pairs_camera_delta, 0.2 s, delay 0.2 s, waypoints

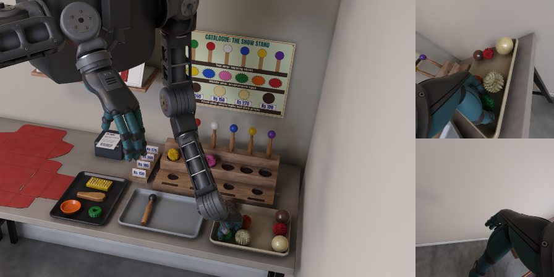R -165 -2 932, -7 85 53, 68 43 -60, 96, tips 15 -12 123, 21 106 124, 4 106 125, -13 107 122. L 66 325 1645, -19 73 65, -79 28 -55, 40, tips 17 -21 125, 21 -74 126, 4 -78 126, -10 -40 66. Base. Camera 1170, 7 -85 -53

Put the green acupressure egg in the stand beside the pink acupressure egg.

R: position x=+0 y=-1 z=+0 | L: position x=+0 y=-3 z=-2 grip=-15 thumb thumb_x=+0 thumb_y=-5 thumb_z=-1 index index_x=+0 index_y=+3 index_z=-1 middle middle_x=+0 middle_y=+2 middle_z=+0 ring ring_x=+0 ring_y=+0 ring_z=-1 | base forward=+0 left=+0 turn_left=+0.0
